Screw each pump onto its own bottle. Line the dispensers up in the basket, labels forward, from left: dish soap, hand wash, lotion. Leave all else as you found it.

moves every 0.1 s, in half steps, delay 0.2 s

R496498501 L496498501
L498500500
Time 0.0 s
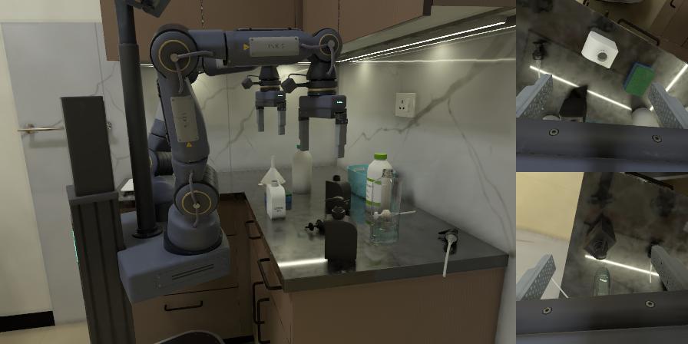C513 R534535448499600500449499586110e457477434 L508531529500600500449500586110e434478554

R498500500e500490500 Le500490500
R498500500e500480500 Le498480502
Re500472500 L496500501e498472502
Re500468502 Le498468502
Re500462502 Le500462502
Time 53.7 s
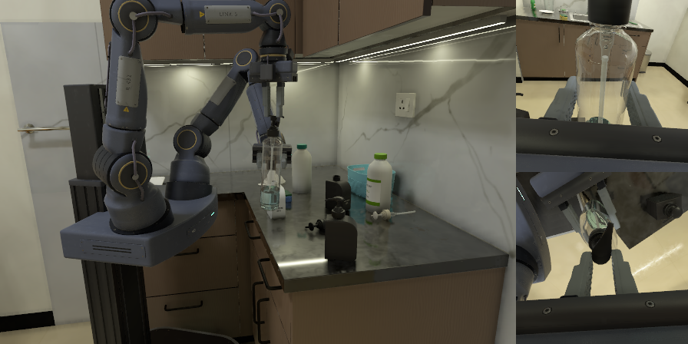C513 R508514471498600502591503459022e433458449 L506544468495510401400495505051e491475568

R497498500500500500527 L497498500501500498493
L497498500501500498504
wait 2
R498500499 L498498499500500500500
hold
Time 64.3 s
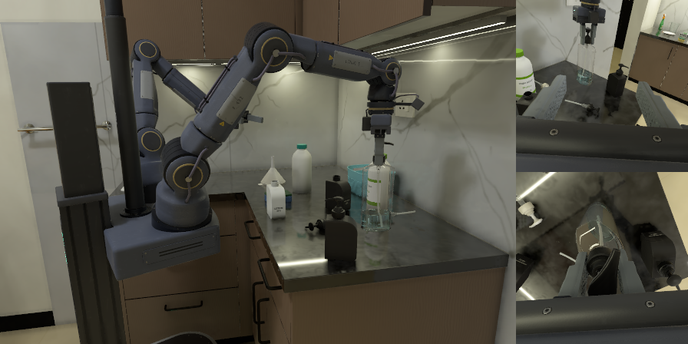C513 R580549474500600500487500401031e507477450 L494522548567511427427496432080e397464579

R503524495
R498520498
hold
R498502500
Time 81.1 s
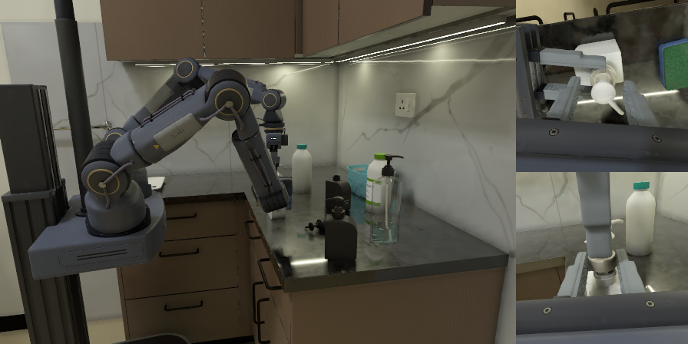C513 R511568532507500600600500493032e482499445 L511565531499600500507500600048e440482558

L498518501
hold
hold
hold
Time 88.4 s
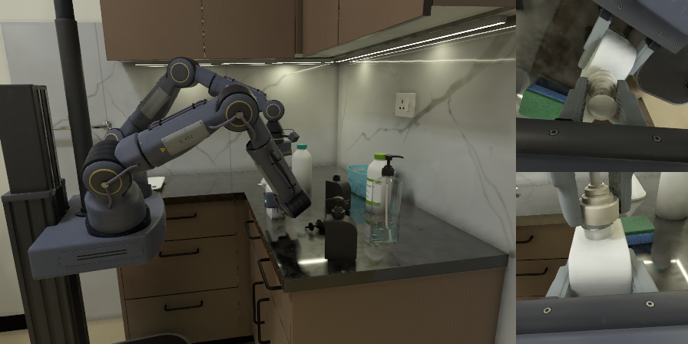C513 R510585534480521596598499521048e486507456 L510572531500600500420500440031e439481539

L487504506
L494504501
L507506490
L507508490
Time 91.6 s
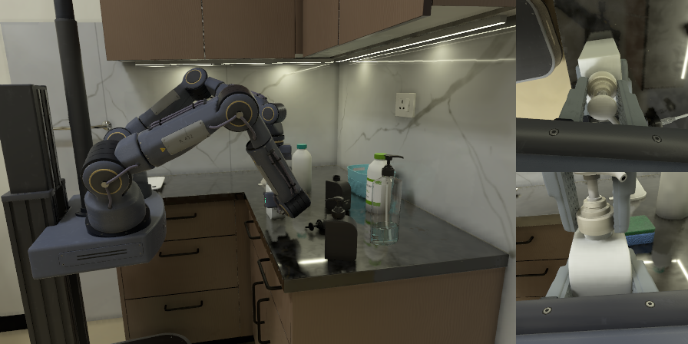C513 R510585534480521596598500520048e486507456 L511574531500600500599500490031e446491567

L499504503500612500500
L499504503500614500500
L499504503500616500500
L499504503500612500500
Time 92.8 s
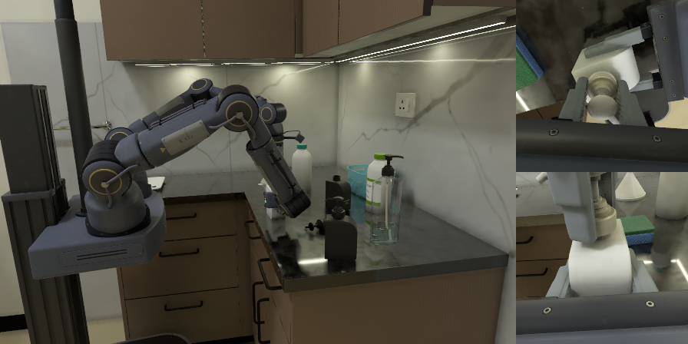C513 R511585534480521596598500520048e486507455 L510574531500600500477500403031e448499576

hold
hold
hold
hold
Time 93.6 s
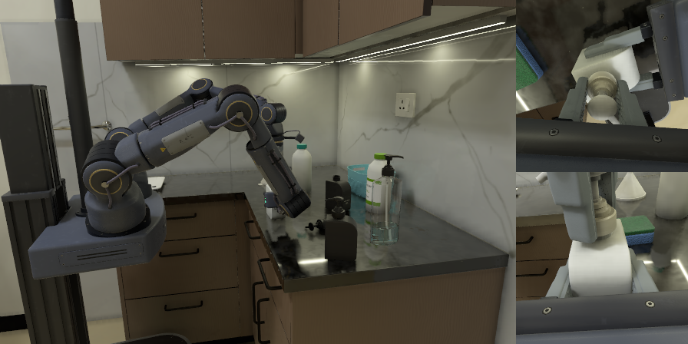C513 R511585534480521596598500520048e486507455 L510574531500600500477500403031e448499576

hold
hold
L497502499500474500500
L499504498500432500500
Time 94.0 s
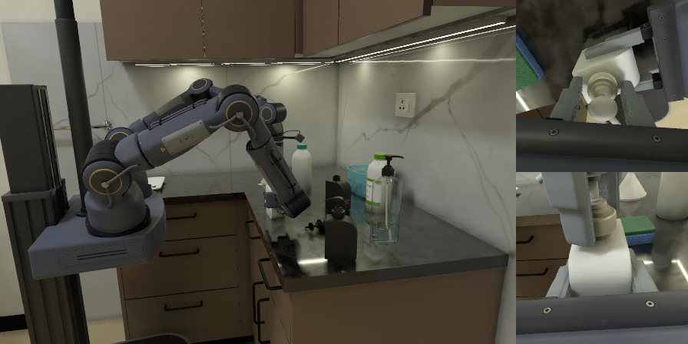C513 R510585534480521596598500521048e486507456 L510574531500600500477500403043e448499576

L499502498500400500500
L498500501500390500500
L498498501500390500500
L497498499501392502500
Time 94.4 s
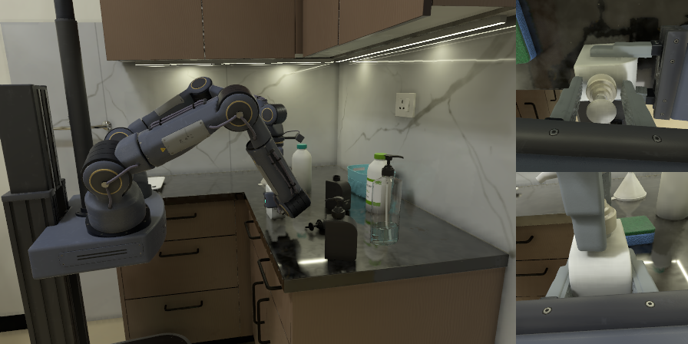C513 R510585534480521596598500521048e486507456 L511575531500600499527500404043e447496573

L497498499501388502500
L498498501500390500500
L496498502502390499500
L496500502500390500500e497490484
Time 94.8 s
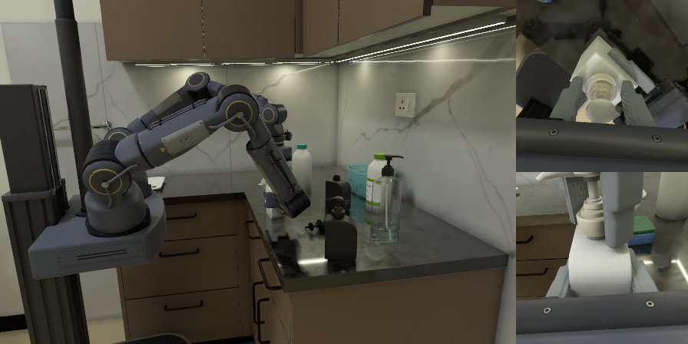C513 R510585534480521596598500521048e486507456 L511575531499600499587501452043e446492569

L497500499500390500500
L498498501500392500500
L497496499501390502500
L498498501501390502500
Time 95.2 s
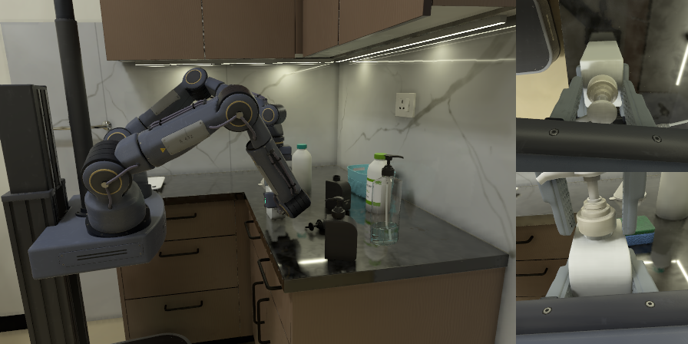C513 R510585534480521596598500521048e486507456 L511575531500600499596500527043e445489565

L500498500500390500500
L498498501502390499500
L498498501500390500500
L497500499500392500500
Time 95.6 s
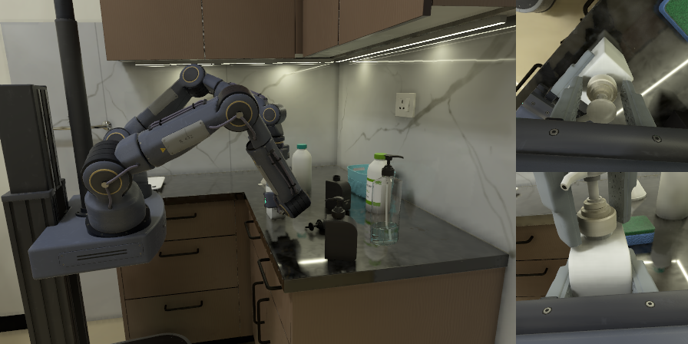C513 R511585534480521596598500521048e486507456 L511575531500600499548501588044e443486559

L498500501500390500500
L498498501500390500500
L498498501500390500500
L498498501500392500500
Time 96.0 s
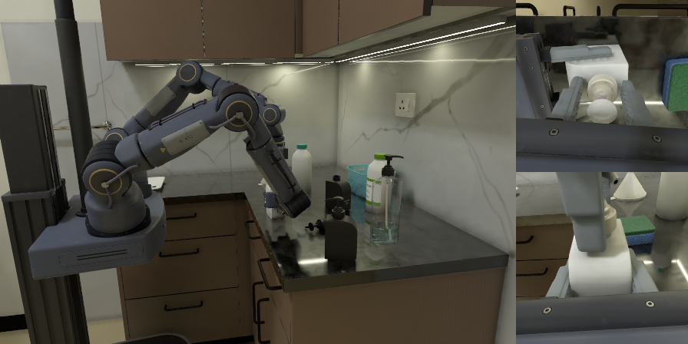C513 R510585534480521596598500521048e486507456 L511575531500600499482501598044e442484555

L498498501500418500500
L496498502500458500500
hold
hold
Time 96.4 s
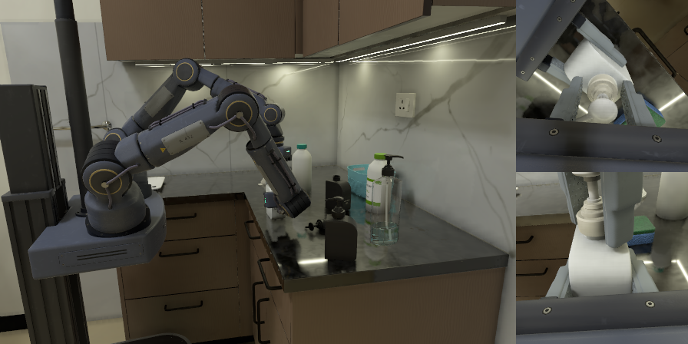C513 R510585534480521596598500521048e486507456 L511575531500600500419500559044e441483549

L498500501500502500460
L498498501500502500460
L498498501500500500460
L497498499500500500462
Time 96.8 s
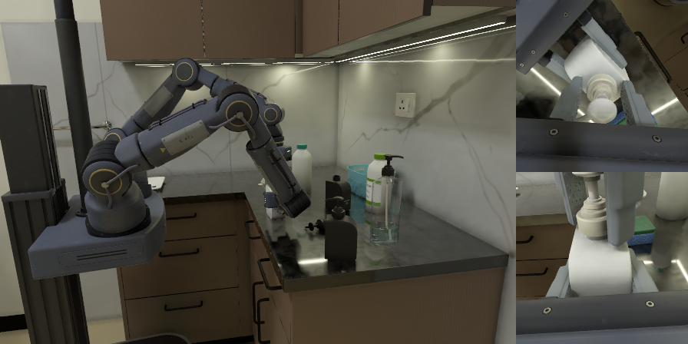C513 R510585534480521596598500521048e486507456 L511575531500600500419500558044e441483549

hold
L497500499500528500500
L498500501500570500500e508508527
L498500501500600500500
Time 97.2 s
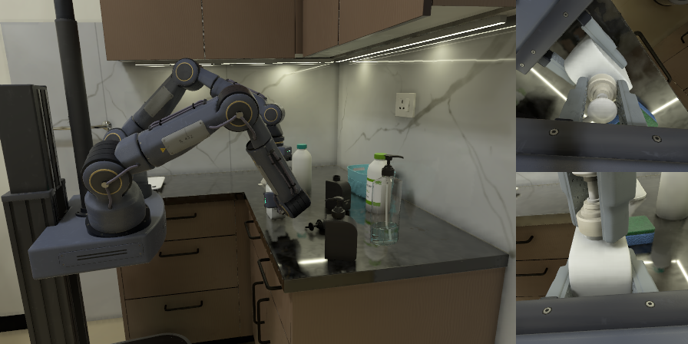C513 R510585534480521596598500520048e486507455 L511575531500600500419500559031e441483549

L498500501500608500500
L498500501499612498500
L498500501499612498500
L498500501499610498500
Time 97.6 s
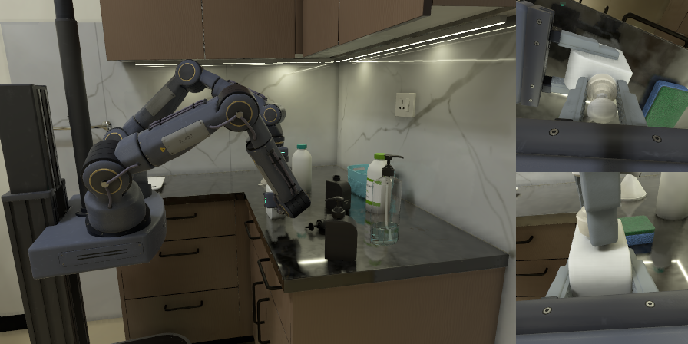C513 R511585533480521596598500520048e486507456 L511575531500600500477500597031e443485556

L498500501500612500500
L498500501500612500500
L498500501499612498500
L497500499499612498500
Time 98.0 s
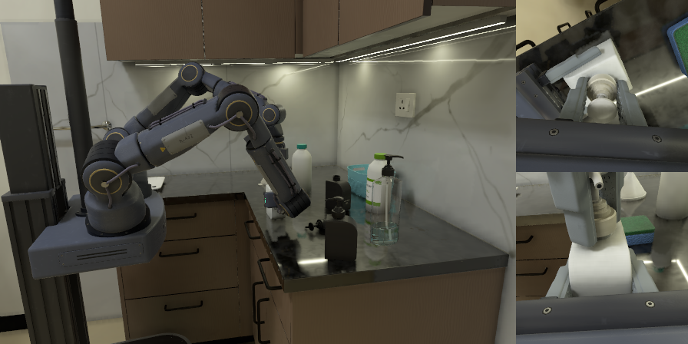C513 R510585534480521596598500520048e486507456 L511575531500600500545500589031e444486560

L497500499499612498500
L498500501500610500500
L498500501498612501500
L498500501498610501500
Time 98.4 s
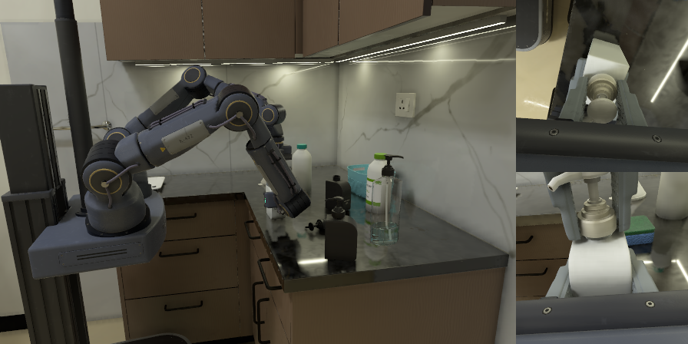C513 R510585534480521596598500520048e486507456 L511575531501600500598499520031e445490566

L498500501499610498500
L497500499499594498500
L497500499500566500500e508520518
L498500501500548500500
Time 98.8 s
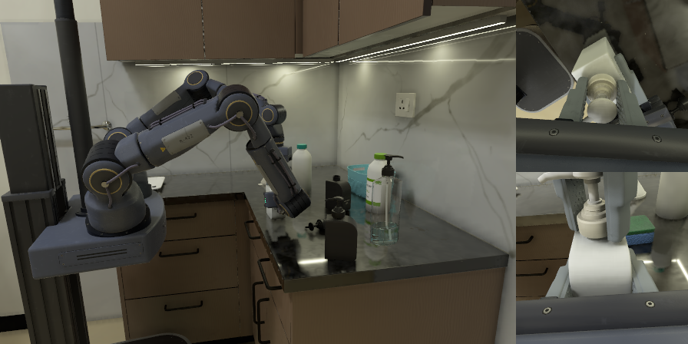C513 R511585534480521596598500520048e486507456 L511575531500600500583499445031e446493570

L498500501498542501500
L498500501498540501500
L497500499500542500500
L497500499500542500500
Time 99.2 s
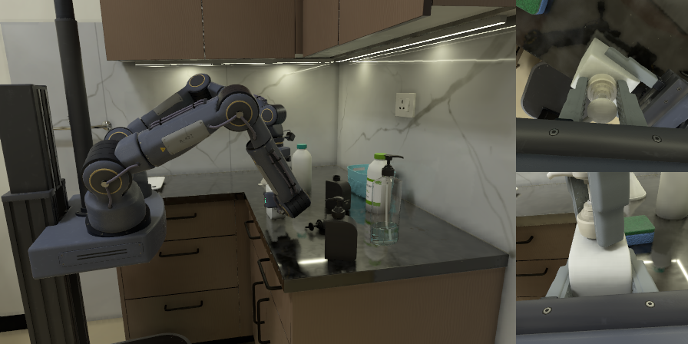C513 R511585534480521596598500520048e486507456 L511575531500600500560500420031e447495573

L497500499498542501500
R498498501500500500500 L498498501500488500500
R498498501500498500500
hold
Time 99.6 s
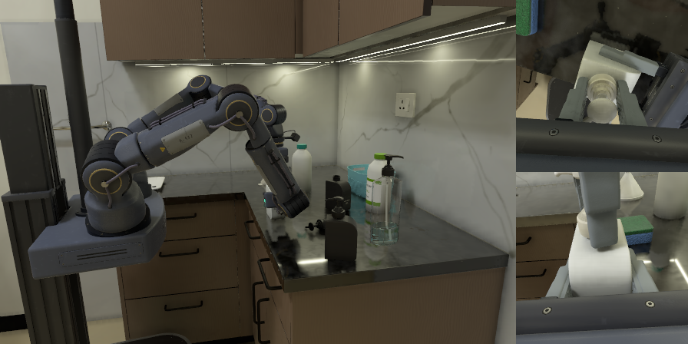C513 R511585534482521596598500518048e486507455 L511575531500600500538500408031e447496573

hold
hold
L498498501500504500500
L498498501500514500500
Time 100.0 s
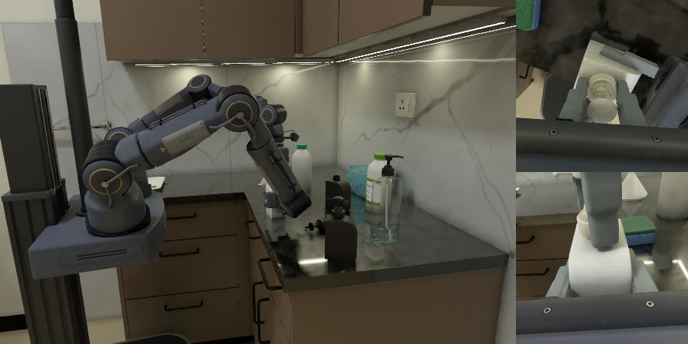C513 R510585534479521596598500521048e486507456 L511575531500600500548500412031e447496573

L497498499499520498500
L497498499499522498500
L497498499500518500500
hold
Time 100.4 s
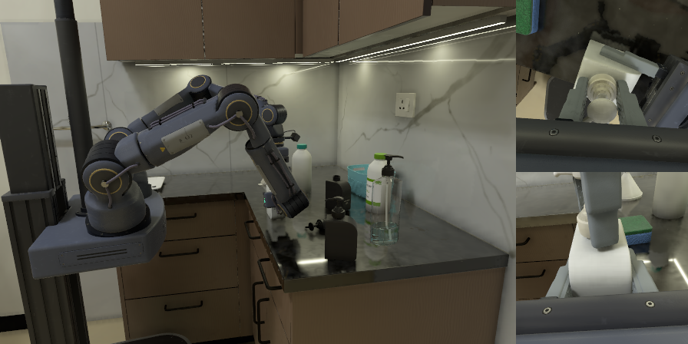C513 R511585534483521596599500517048e485506455 L511575531500600500541500409031e447496573

hold
hold
hold
R496498500500494500524 L496498500500506500515
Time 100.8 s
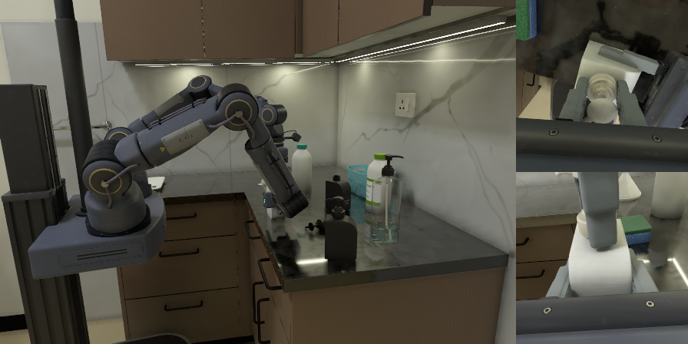C513 R511585534483521596599500517048e486506455 L511575531500600500538500407031e448496573

hold
hold
hold
hold
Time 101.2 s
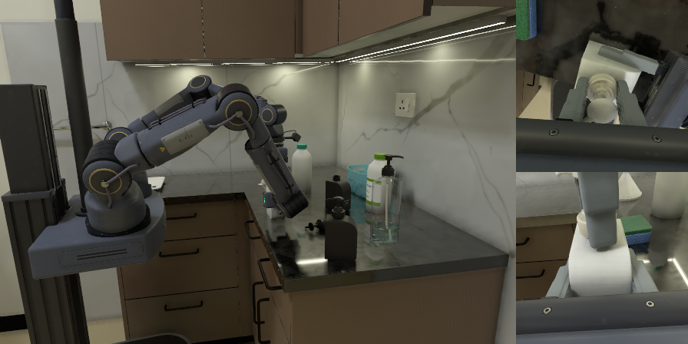C513 R511585534483521596599500517048e486506455 L511575531500600500537500407034e447496573

hold
hold
hold
R500496489 L498484501
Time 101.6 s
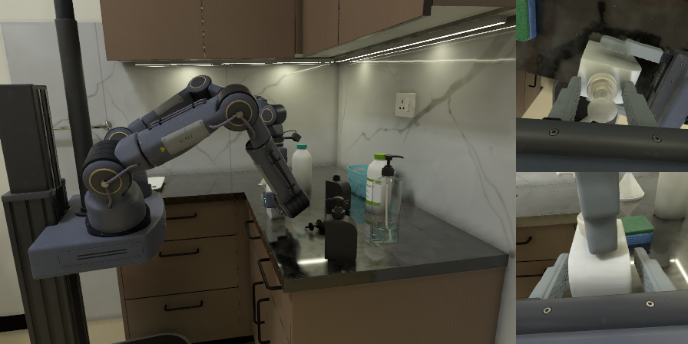C513 R511585534481521596598500519072e486507455 L511575531500600500535500406046e447496573

R503492468 L498458501
R508486444 L497436499
R509484431 L497430499
R510472432495498489500 L498428501
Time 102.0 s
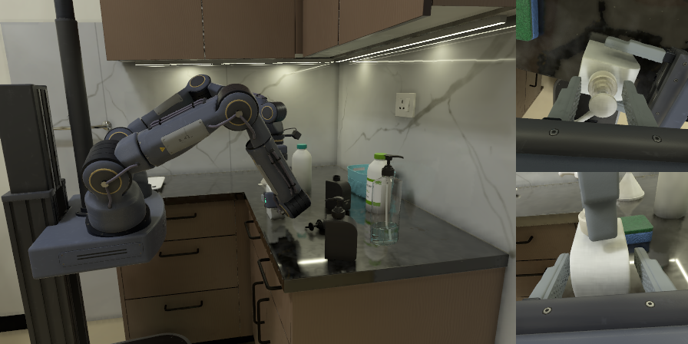C513 R511585529481521596598500519072e485505452 L511570531500600500535500406046e446493573

R510456443484492470500 L498424501
R510438458472484447500 L497436499
R511428471463474431500 L498466501
R514436476459466426500
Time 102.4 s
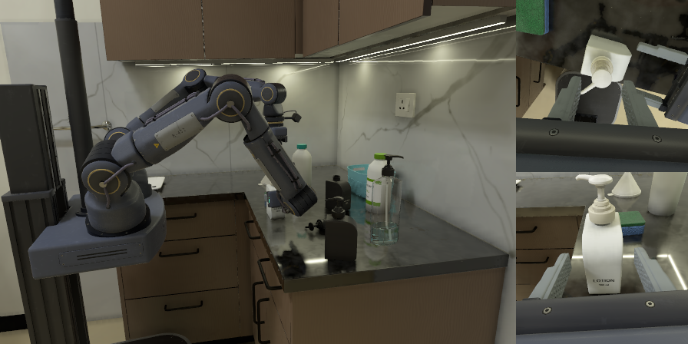C513 R514578516481530593597488523072e478494447 L511555531500600500535500406046e443489571

R520456471456458425500
R526480465457452432500
R531496460457448436500
R533506457456442441500e484486542
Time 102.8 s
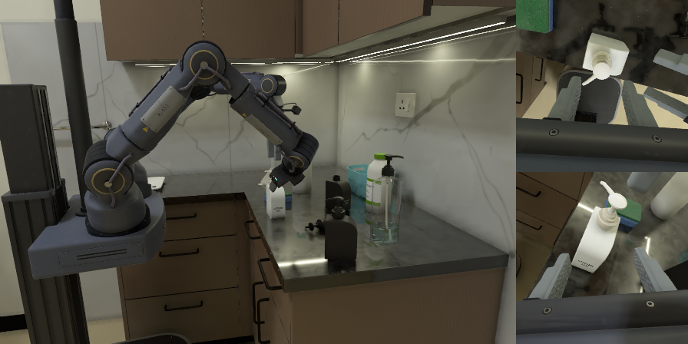C513 R517567510484565575570454554072e466479452 L511553531500600500535500406046e443489571

R535514456454438446500
R542520462451434454500
R553524466450430461500
R563532474449428468500
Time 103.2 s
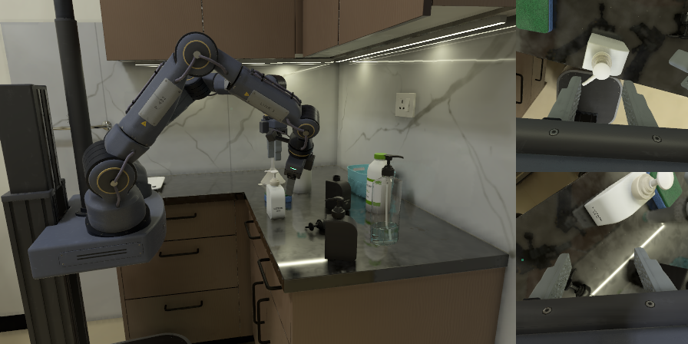C513 R525569501491589544519458589072e464477460 L511553531500600500535500406046e443489571

R574540485449426474500
R568544496457438482500
R548546501472462491500
R522536501488484497500
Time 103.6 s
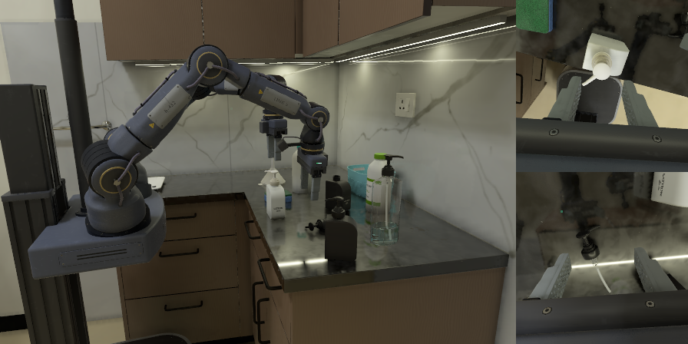C513 R539576497499600507464493593072e471488474 L511553531500600500535500406046e443489571

R506520499
hold
hold
hold
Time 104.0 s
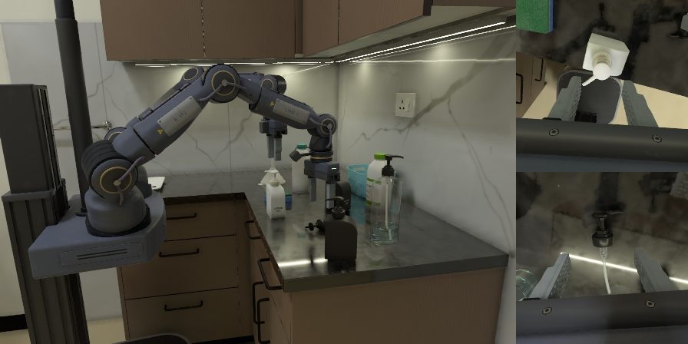C513 R544582497501600498453502588072e474493477 L511553531500600500535500406046e443489571

R500516500502500499476
R500536500503502501500
R500552500503502501500
R498556501503502501500
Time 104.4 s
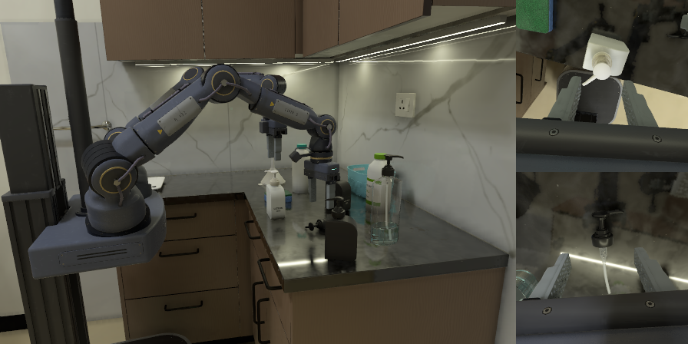C513 R544584497501600499453502588072e475495477 L511553531500600500535500406046e443489571

R497556499
R497550499
R498536501
R498524501
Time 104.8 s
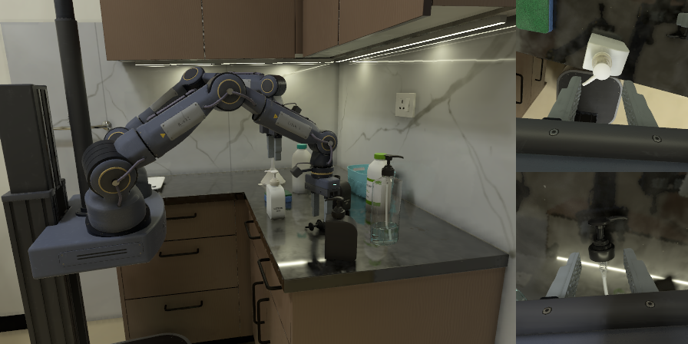C513 R544596497500600500455500589048e478500477 L511553531500600500535500406046e443489571

hold
R497502499
hold
hold
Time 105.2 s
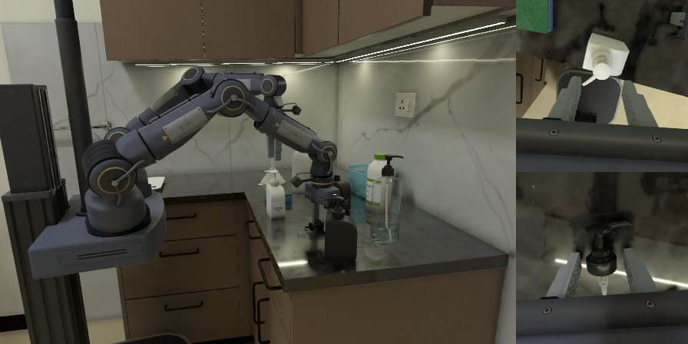C513 R544601497500600500455500589048e479502478 L511553531500600500535500406046e443489571

R498498501500500500460
R498498501500500500460
R497498499500500500460
R497498499500500500460
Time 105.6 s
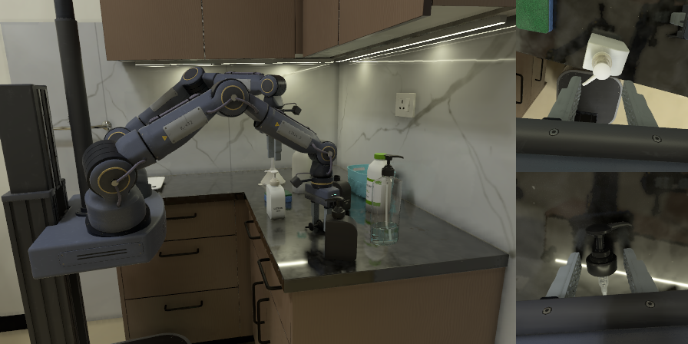C513 R544601497500600500455500589048e479502478 L511553531500600500535500406046e443489571

R498498501500500500490
R498498501500500500490
R497496499500500500490
R497478499
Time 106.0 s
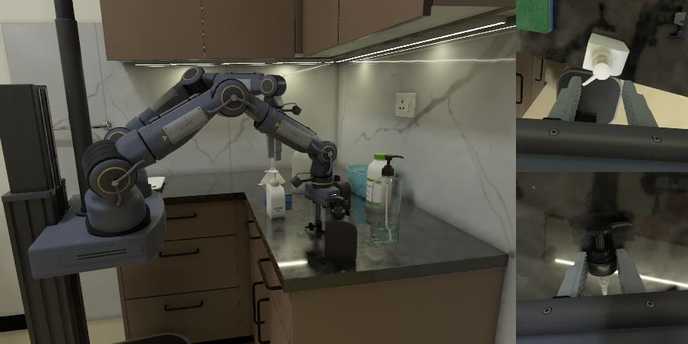C513 R544601497500600500455500589032e479502478 L511553531500600500535500406046e443489571

R493456499
R475436493
R454426485
R434418479
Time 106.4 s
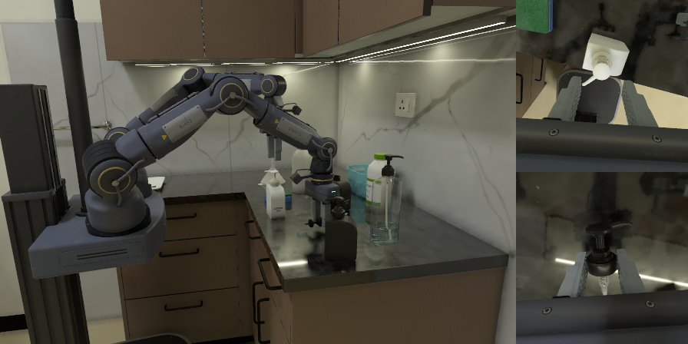C513 R543595497500600500455500589032e476496476 L511553531500600500535500406046e443489571

R423420475500500500500e434416479
R421422474
R421422474
R423422473
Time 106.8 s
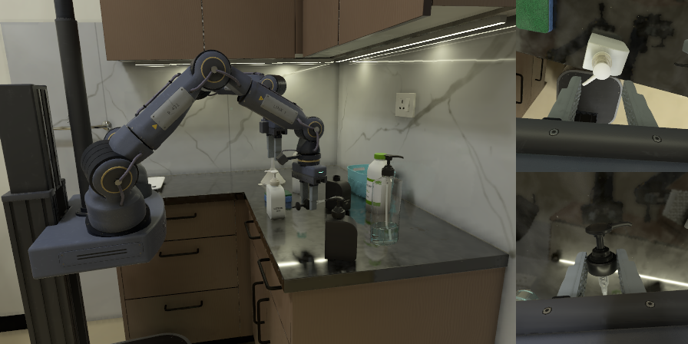C513 R530579492501600501455500589032e463479471 L511553531500600500535500406046e443489571

R423422473
R421422474
R423426475
R432434480
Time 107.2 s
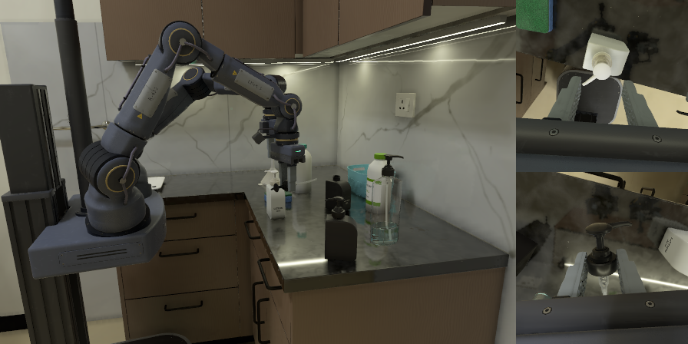C513 R516565488501600501454500589032e451468464 L511553531500600500535500406046e443489571

R447448484
R470470491
hold
R497498499
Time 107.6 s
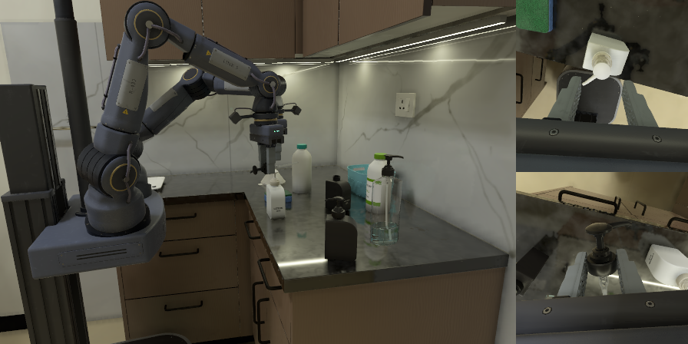C513 R503552483500600500454500589032e437461453 L511553531500600500535500406046e443489571

hold
B500500499
R498498501 B503501492
B509503479
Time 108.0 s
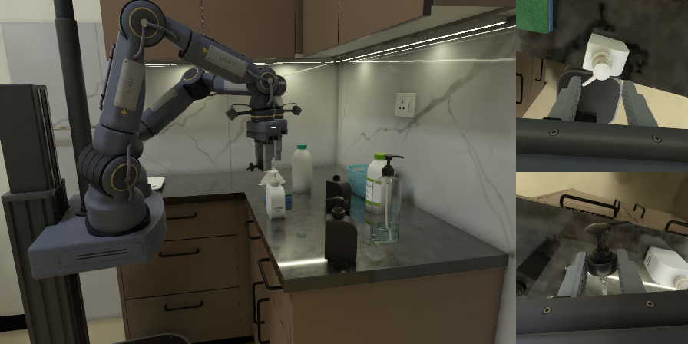C513 R501551483500600500455500589032e436461452 L511553531500600500535500406046e443489571

B517506464
B523508451
B529509439
B533510430
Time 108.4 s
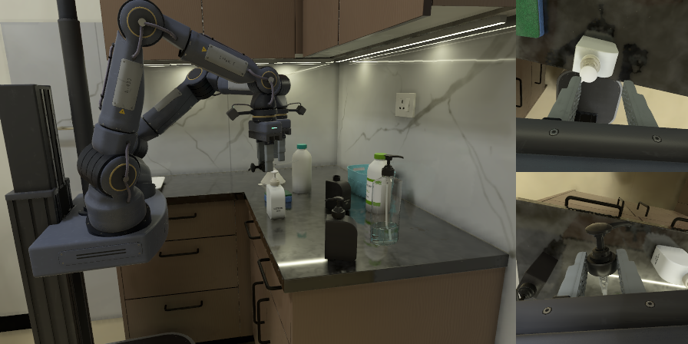C513 R504551477500600500461500592032e437461451 L517553524500600500528500404046e455489568

B534511426
B535511423
B534510425
B532509430
